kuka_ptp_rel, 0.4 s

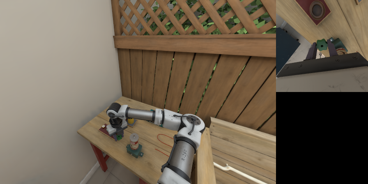R joints 39 91 -89 122 -89 91 -134, 619 155 100, 0 0 -100, 61 -79 0, 34. Torso joints 634. Base. Camera 260 7 651, 86 6 -50, 7 -100 0

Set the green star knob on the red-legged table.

PTP_REL {A1 -1.15, A2 -4.24, A3 -8.45, A4 -1.67, A5 -7.89, A6 -5.00, A7 -0.94}
GRIP(24.4)
